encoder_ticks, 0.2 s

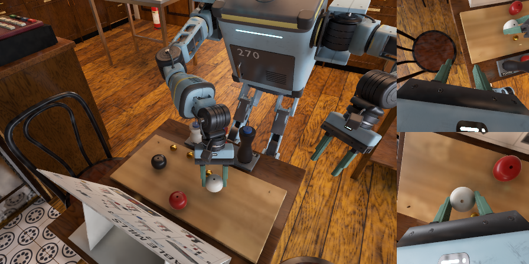R joints 105 0 -89 64 66 -69 37, 614 74 818, 30 17 -94, 50 -87 0, 52. L joints 119 77 -89 121 -98 64 -160, 504 337 946, 43 -21 -88, -43 -90 0, 50. Torso joints 387. Base. Camera 1007 301 1430, -61 -43 -66, -54 84 -5
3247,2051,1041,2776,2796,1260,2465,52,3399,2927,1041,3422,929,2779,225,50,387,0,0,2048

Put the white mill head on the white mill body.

3300,2087,1046,2857,2829,1216,2511,42,3400,2927,1042,3423,930,2781,226,50,387,0,0,2048
